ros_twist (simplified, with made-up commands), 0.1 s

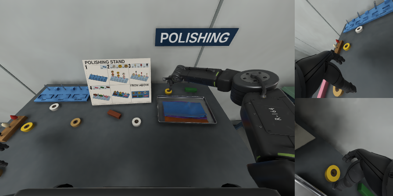R 688 -166 73, 0 0 -100, 100 -3 0, 68, tips 13 -1 104, 20 80 105, 5 80 105, -8 34 56, -18 33 50. L 225 596 95, 0 -1 -100, -70 -71 0, 73, tips 13 3 105, 20 -82 106, 5 -82 105, -9 -34 55, -18 -33 50. Base. Head 0 48. Camera 131 1 558, 67 0 -74, 0 -100 0

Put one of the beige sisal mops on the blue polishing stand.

right_twist: {linear: {x: 0.011, y: -0.004, z: -0.018}, angular: {x: 0.00, y: 0.03, z: 0.00}}
right_gripper: {position: 0.068}
right_thumb: {thumb_x: 0.000, thumb_y: 0.000, thumb_z: 0.000}
right_index: {index_x: 0.000, index_y: 0.000, index_z: 0.000}
right_middle: {middle_x: 0.000, middle_y: 0.000, middle_z: 0.000}
right_ring: {ring_x: 0.000, ring_y: 0.000, ring_z: 0.000}
right_little: {little_x: 0.000, little_y: 0.000, little_z: 0.000}
left_twist: {linear: {x: -0.112, y: 0.147, z: -0.031}, angular: {x: 0.01, y: -0.01, z: 0.61}}
left_gripper: {position: 0.072}
left_thumb: {thumb_x: 0.000, thumb_y: 0.000, thumb_z: 0.000}
left_index: {index_x: 0.000, index_y: 0.000, index_z: 0.000}
left_middle: {middle_x: 0.000, middle_y: 0.000, middle_z: 0.000}
left_ring: {ring_x: 0.000, ring_y: 0.000, ring_z: 0.000}
left_little: {little_x: 0.000, little_y: 0.000, little_z: 0.000}
cmd_vel: {linear: {x: 0.000, y: 0.000}, angular: {z: 0.00}}
head: {pan: 0.00, tilt: 0.00}
